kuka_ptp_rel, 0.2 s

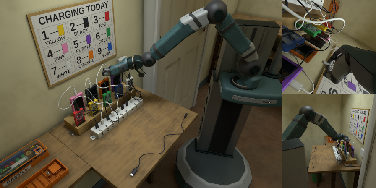R joints 77 35 99 -31 -80, 194 -719 218, -41 -87 -28, 91 -42 -1, 1, tips 18 35 107, 19 56 108, 7 45 63. Torso joints 594. Base. Camera 1083 -341 749, -79 -17 -59, -21 98 0

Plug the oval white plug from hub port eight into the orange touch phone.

PTP_REL {A1 0.57, A2 2.76, A3 -3.14, A4 -0.56, A5 0.64}
GRIP(0.0)
